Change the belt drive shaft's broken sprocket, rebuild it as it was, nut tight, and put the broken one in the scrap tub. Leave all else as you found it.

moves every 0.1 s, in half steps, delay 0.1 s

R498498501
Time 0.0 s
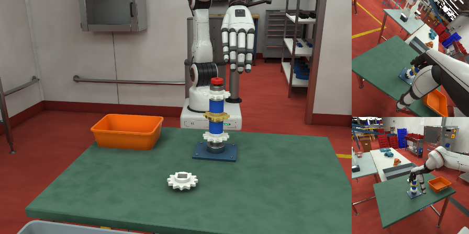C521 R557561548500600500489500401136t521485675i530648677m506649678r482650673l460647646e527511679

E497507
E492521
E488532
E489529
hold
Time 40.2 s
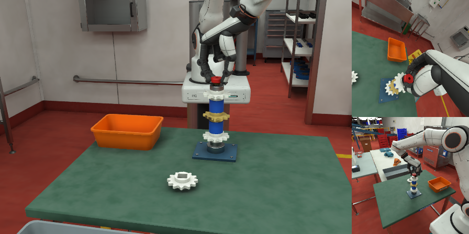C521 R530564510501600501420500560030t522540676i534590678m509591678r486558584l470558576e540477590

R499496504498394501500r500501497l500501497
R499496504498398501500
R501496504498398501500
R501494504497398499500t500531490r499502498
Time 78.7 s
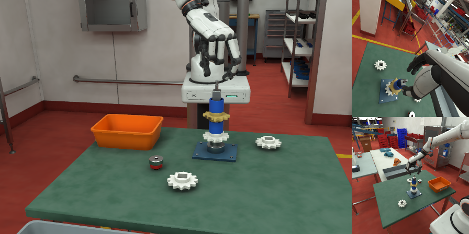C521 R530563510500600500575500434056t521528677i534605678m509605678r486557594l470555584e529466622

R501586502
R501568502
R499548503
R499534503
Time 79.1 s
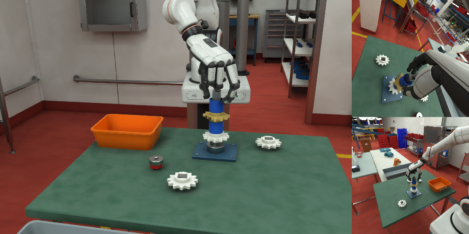C521 R530581510500600501575500434056t521528677i534605678m509605678r486557594l470555584e527467615

R501516502
hold
hold
R499498503t500503500i500497500m500497500
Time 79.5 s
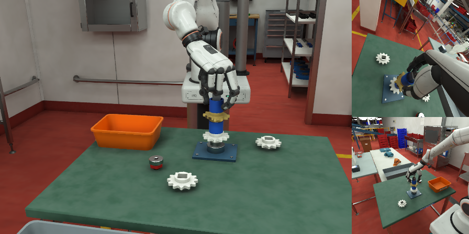C521 R530584510500600500575500434056t521528677i534605678m509605678r486557594l470555584e526468613

Rt500506500i500495500m500495500
Ri500495500m500495500
Rt500505500i500495500m500495500
Rt500504500i500495500m500495500
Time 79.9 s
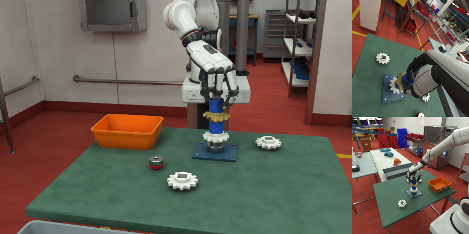C521 R530584510500600500575500434046t521533677i534600678m509600678r486557594l470555584e526468613

Rt500504500i500495500m500495500
Rt500500499i500495500m500499500
Rt500504499i500498499m500498499r500500499
Rt501514497i499495499m500494498r500500496l500501498
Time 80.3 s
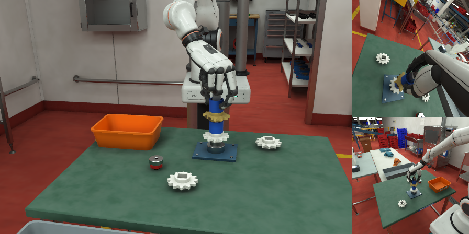C521 R530584510500600500575500434041t521534677i534595678m509597678r486557594l470555584e526468613

Rt502523495i499491498m499490497l501500496
Rt502524494i498489497m499489496r500500496l501501496
Rr500500496l501501496
Rt502523494i498488497m500488496r500500496l501501496
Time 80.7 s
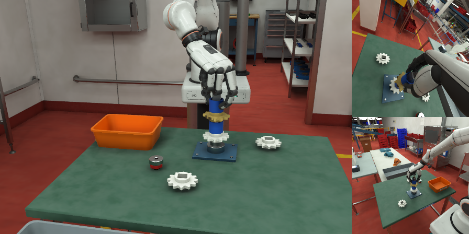C521 R530584510500600500575500434037t521537676i534595678m508596678r486557589l470556580e526468613

Rr500501496
Rr500501496l500501497
Rr499501496l500501497
hold
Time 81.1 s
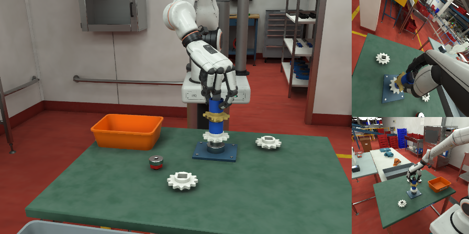C521 R530584510500600500575500434037t521537676i533595678m509596678r486558584l470557576e526468613

R501496502r499501497l500501497
R501476502
R499454503
R499432503t502525493i499488497m500488496r500502499l500501499
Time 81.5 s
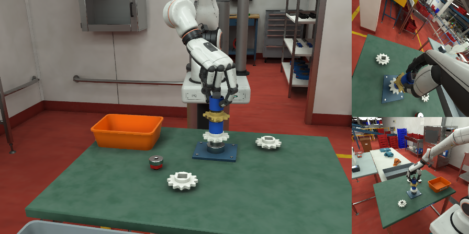C521 R530581510500600500575500434037t521537676i533595678m509596678r486558581l469559573e527467614

R501418502
R500408500
R500412500r500502499
R508418498
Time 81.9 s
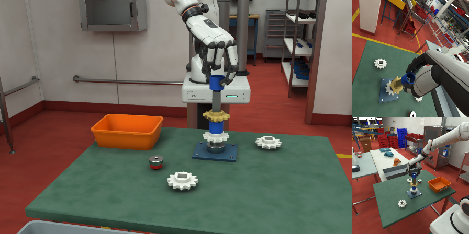C521 R530563510500600499575500434037t521537676i534595678m509596678r486560580l469560572e529466621

R519428494
R545450484
R569480474
R582512468
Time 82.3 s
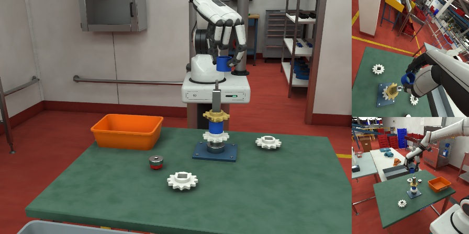C521 R535550508500600500575500434037t521537676i534595678m509596678r486561579l469560572e530466624

R584538467
R575564472
R566580477
R559588479
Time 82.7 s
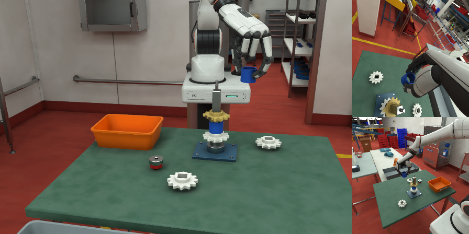C521 R554560500499600501575501434037t521537676i534595678m509596678r486561579l469560572e531467618

R557588480
R557588480
R557590482
R555590483
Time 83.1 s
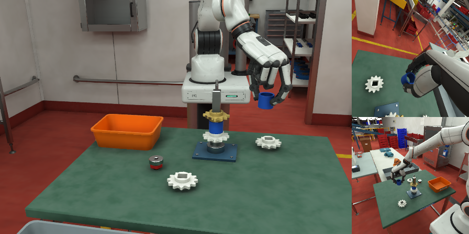C521 R567579495499600501575501434037t521537676i534595678m509596678r486561579l469560572e534469607

R555588481
R557588480
R555590481
R549590482
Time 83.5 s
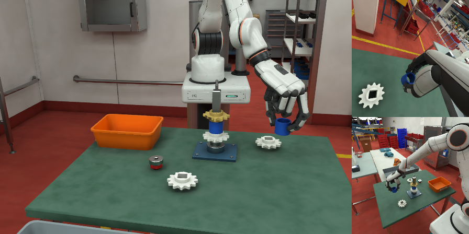C521 R580599491499600501575501434037t521537676i534595678m509596678r486561579l469560572e538475594

R541588485
R525578492
R506562500
R497538503
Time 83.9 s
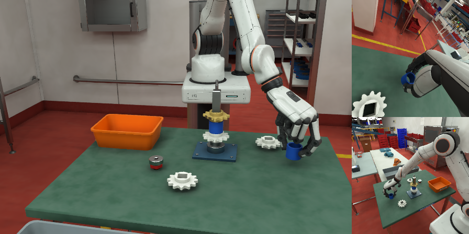C521 R588615488499600501575501434037t521537676i534595678m509596678r486561579l469560572e543483582

R497526503t502518496i498490498m500490497
R498510501t501506499i499497499m500497499
Rt500499500i500501500m500501500
R497502503t500499500i500502500
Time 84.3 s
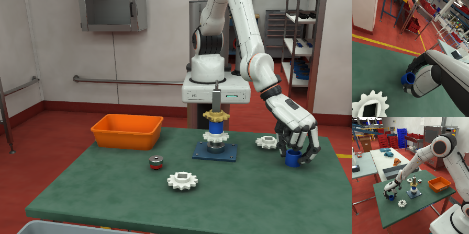C521 R588621488500600500575500434038t521536677i534595678m509596678r486561579l469560572e544485579

Rt500499500i500502500m500502500
Rt500498500i500502500m500502500
Rt500495500i500506500m500506500r500499502l500499502
Rt500493500i500508500m500507500r500500505
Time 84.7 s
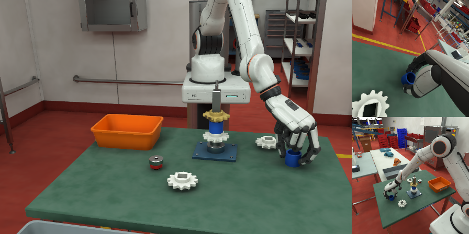C521 R588622488500600500575500434043t521534677i534598678m509599678r486561580l469560572e544486578

Rm500505500r500497508l501497507
Rr500499504l502496506
Rr500496506l501498507
Rr500498507l501499505
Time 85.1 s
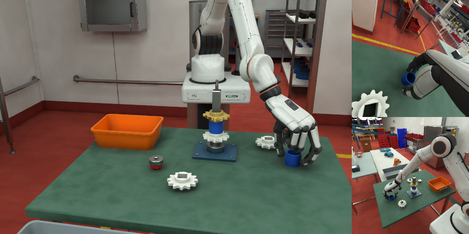C521 R588622488500600500575500434056t521528677i534605678m509605678r486559587l470555579e544486578

Rl500501504
Rl500500502
Rl500500501
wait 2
R499476503
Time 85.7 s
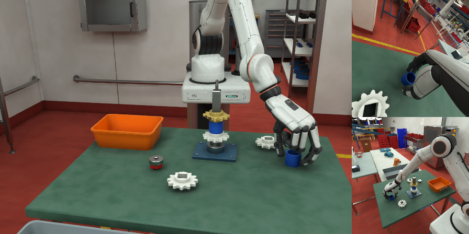C521 R588622488500600500575500434057t521527677i534605678m509605678r486557593l469555584e544486578

R499450503
R493424504
R485408507t500498500i500502500m500503500
R466402513t500492500i500508500m500508500
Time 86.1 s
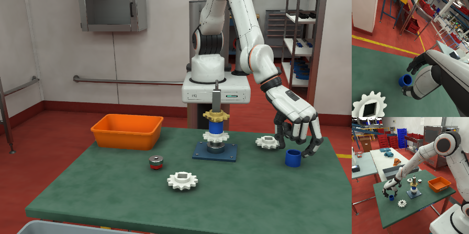C521 R588615488500600500575500434057t521527677i534605678m509605678r486557594l469555584e543482584

R448408521t500487500i500513500m500513500
R438414524t500485500i500515500m500515500
R435414527
R433414527
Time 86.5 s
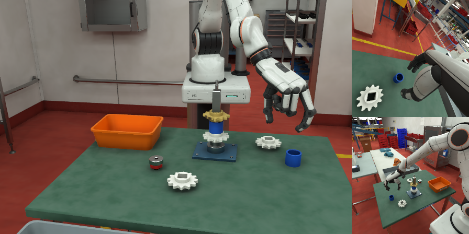C521 R578592491500600499575499434082t521515677i534618678m509618678r486557594l469555584e537473597

R433414527
R431414528
R433414527
R433414525
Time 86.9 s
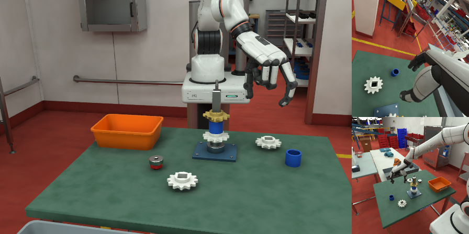C521 R564574497501600499575499434092t521510677i534623678m509623678r486557594l469555584e533468610

R431416528
R426428530
R418440532
R412468534
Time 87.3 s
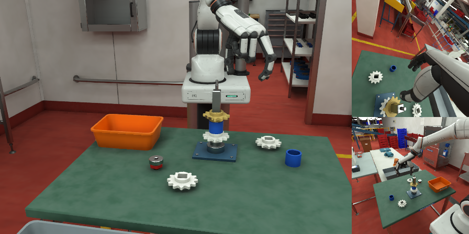C521 R549557503500600499575499434092t521510677i534623678m509623678r486557594l469555584e531466621

R412494534
R431526528
R457554518
R480582509
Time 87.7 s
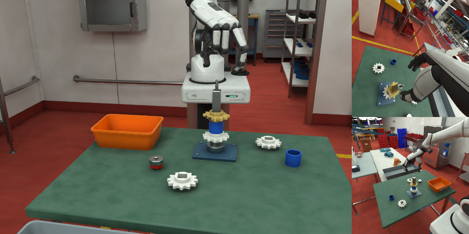C521 R532555509501600499575499434092t521510677i534623678m509623678r486557594l469555584e530466624

R493600504
R499606503
R499604503
R499590503
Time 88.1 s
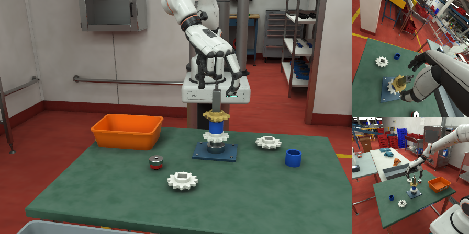C521 R530575510500600500575500434092t521510677i534623678m509623678r486557594l469555584e527467617

R499576503
R501554502
R501534502
R501516502
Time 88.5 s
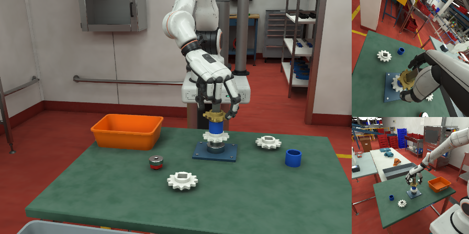C521 R530592510500600501575500434092t521510677i534623678m509623678r486557594l469555584e525469609

hold
hold
Rt500505500i499498500m500497500
Rt500507500i499495500m500495500
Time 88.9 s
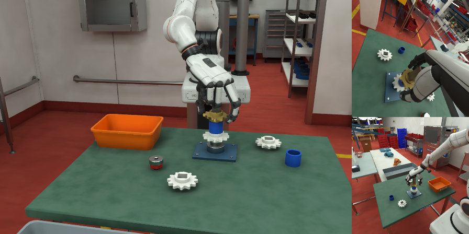C521 R530594510500600500575500434092t521510677i534623678m509623678r486557594l469555584e525469608

Rm500495500
Rt500504500i500495500m500495500
Rt500504500i500495500m500495500
Ri500495500m500495500
